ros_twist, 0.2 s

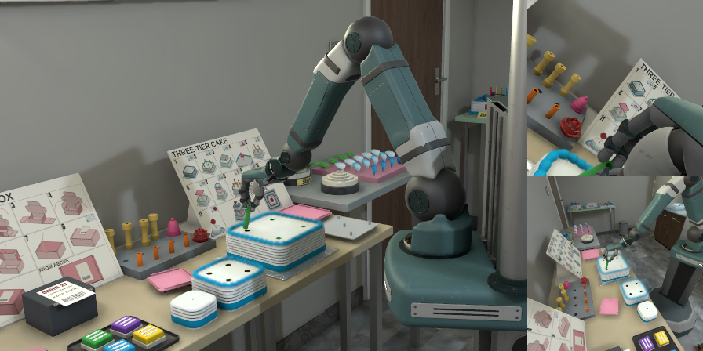R 510 -356 918, 25 -21 -95, 73 -60 32, 5, tips 15 36 124, 24 56 125, 6 56 125. Base. Camera 167 1212 1413, 18 -95 -25, -98 -18 -5

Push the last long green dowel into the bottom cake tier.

twist: {linear: {x: -0.002, y: -0.008, z: -0.015}, angular: {x: 0.06, y: 0.08, z: -0.01}}
gripper: {position: 0.000}
thumb: {thumb_x: 0.000, thumb_y: 0.000, thumb_z: 0.000}
index: {index_x: 0.000, index_y: 0.000, index_z: 0.000}
middle: {middle_x: 0.000, middle_y: 0.000, middle_z: 0.000}
cmd_vel: {linear: {x: 0.000, y: 0.000}, angular: {z: 0.00}}
